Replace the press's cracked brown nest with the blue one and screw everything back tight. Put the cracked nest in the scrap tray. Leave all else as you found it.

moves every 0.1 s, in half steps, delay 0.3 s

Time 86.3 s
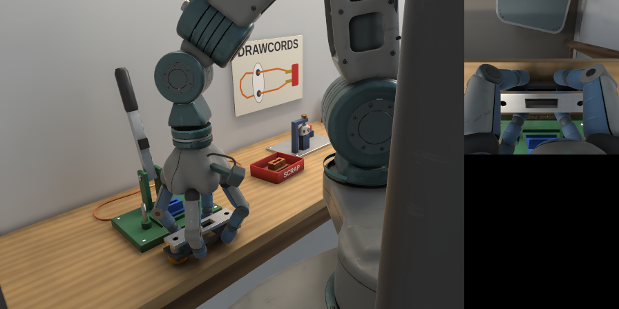C521 R484580372500600500400500507057t500463657i538500657m500539657r461500657e537465364

hold
R500490500
R500478500
R499460502
R498442503
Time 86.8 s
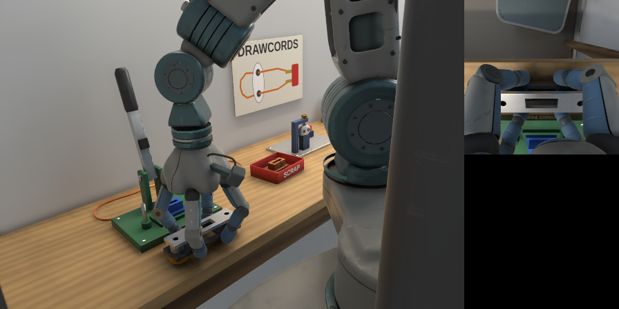C521 R484579372500600500400500507056t500463657i537500657m500538657r461500657e537465364

R489438512
R476448530
R458466548
R442486567
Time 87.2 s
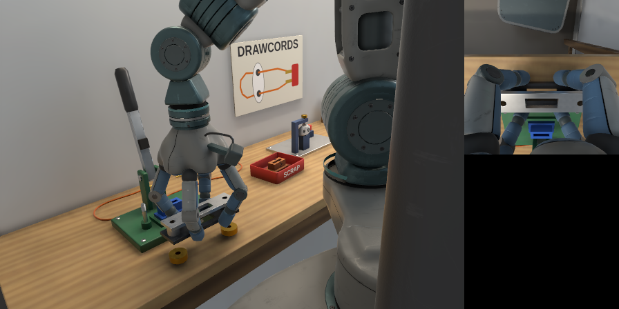C521 R483569373500600500400500507056t500463657i537500657m500538657r461500657e544465363

R438496571
R443500565
R460502545
R478506524
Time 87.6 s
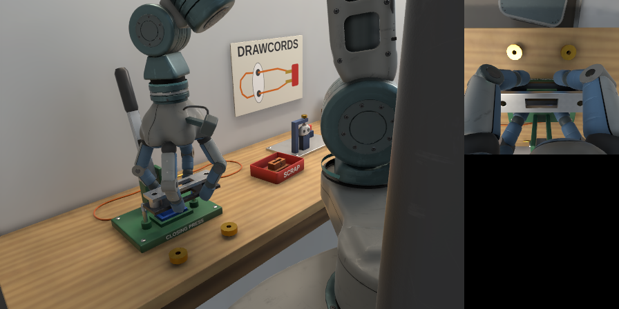C521 R473565385500600500400500507056t500463657i537500657m500538657r461500657e533466366

R493508510
hold
R500502500
hold
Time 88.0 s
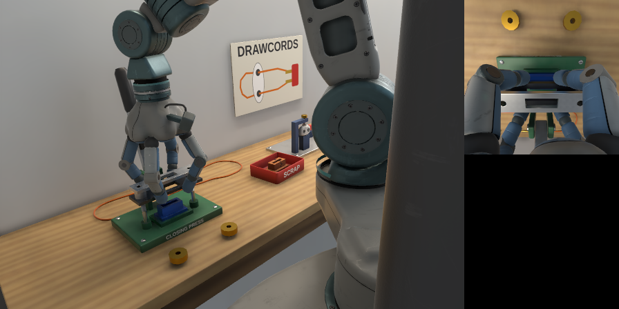C521 R467566392500600500400500507056t500463657i537500657m500538657r461500657e526467369

hold
hold
hold
hold
R503502500
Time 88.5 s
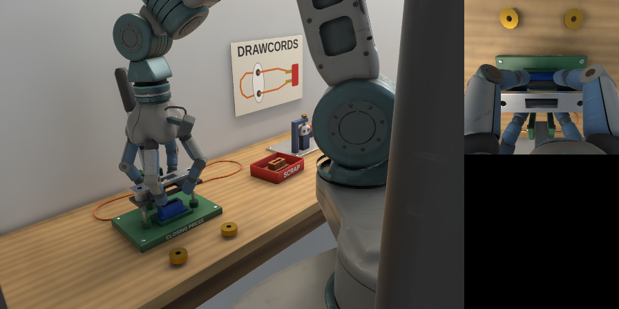C521 R467566392500600500400500507056t500463657i537500657m500538657r461500657e526467369

R503506500
R501508498
R500508500i483501494r517501494
R500510500i483501494r517501494e501506506
R500510500i483501495m501483495r517501495
